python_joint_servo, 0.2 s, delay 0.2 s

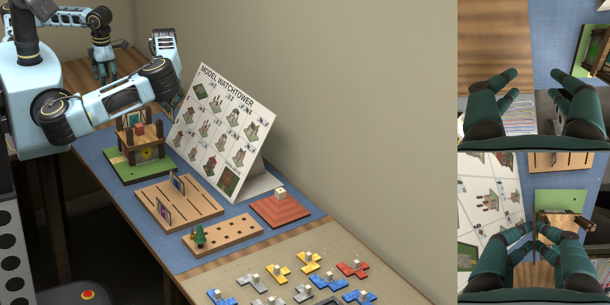R joints 107 9 -100 85 -73 85 70, 450 33 210, 0 -1 -100, -100 -7 0, 0, tips 19 -6 130, 19 7 130, -19 6 131, -19 -6 131. L joints 120 91 -113 136 -85 96 -42, 329 320 190, 0 0 -100, 5 -100 0, 50, tips 19 33 131, 19 -33 131, -19 -33 131, -19 33 131. Torso joints 691. Base. Camera -178 -1845 1305, 34 77 -54, 91 -41 0
right.servo_j([1.859, 0.153, -1.748, 1.475, -1.277, 1.476, 1.215])
right.gripper.move(0.000)
right.move_thumb(0.019, -0.006, 0.130)
right.move_index(0.019, 0.007, 0.130)
right.move_middle(-0.019, 0.006, 0.131)
right.move_ring(-0.019, -0.006, 0.131)
left.servo_j([2.092, 1.596, -1.967, 2.371, -1.490, 1.668, -0.742])
left.gripper.move(0.050)
left.move_thumb(0.019, 0.033, 0.131)
left.move_index(0.019, -0.033, 0.131)
left.move_middle(-0.019, -0.033, 0.131)
left.move_ring(-0.019, 0.033, 0.131)
torso.move(0.691)
base.move(0.000, 0.000, 0.000)

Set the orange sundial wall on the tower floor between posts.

right.servo_j([1.878, 0.001, -1.708, 1.412, -1.247, 1.490, 1.316])
right.move_thumb(0.019, 0.022, 0.110)
right.move_index(0.019, -0.034, 0.093)
right.move_middle(-0.019, -0.036, 0.091)
right.move_ring(-0.019, 0.034, 0.093)
left.servo_j([2.093, 1.593, -1.967, 2.370, -1.488, 1.667, -0.739])
left.move_thumb(0.019, 0.033, 0.132)
left.move_middle(-0.019, -0.032, 0.131)
left.move_ring(-0.019, 0.032, 0.131)
